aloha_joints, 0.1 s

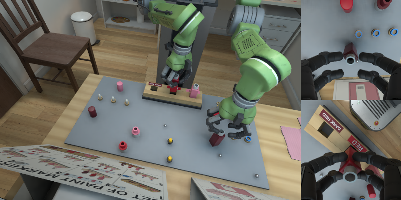R joints -33 -20 50 77 129 135 28, 381 -1 844, 0 0 -100, -70 71 0, 7, tips 19 -12 130, 18 11 130, -18 11 130, -18 -11 130. L joints -2 13 29 59 135 126 42, 567 181 840, 0 0 -100, 9 100 0, 25, tips 19 20 130, 18 -21 131, -18 -21 131, -18 21 131. Torso joints 745. Base. Camera 913 -11 1326, -65 -11 -76, -21 98 4
[-0.035, 0.227, 0.513, 1.031, 2.362, 2.204, 0.739, 0.20, 0.019, 0.020, 0.130, 0.018, -0.021, 0.131, -0.018, -0.021, 0.131, -0.018, 0.021, 0.131, -0.581, -0.354, 0.868, 1.343, 2.257, 2.365, 0.491, 0.06, 0.019, -0.012, 0.130, 0.018, 0.011, 0.130, -0.018, 0.011, 0.130, -0.018, -0.011, 0.130, 0.745, 0.000, 0.000, 0.000]

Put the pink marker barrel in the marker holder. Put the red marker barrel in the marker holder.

[-0.035, 0.232, 0.497, 1.021, 2.382, 2.172, 0.707, 0.20, 0.019, 0.021, 0.130, 0.018, -0.020, 0.131, -0.018, -0.020, 0.131, -0.018, 0.021, 0.131, -0.584, -0.353, 0.849, 1.355, 2.271, 2.342, 0.518, 0.00, 0.018, -0.009, 0.128, 0.018, 0.004, 0.126, -0.018, 0.003, 0.125, -0.018, -0.003, 0.126, 0.745, 0.000, 0.000, 0.000]
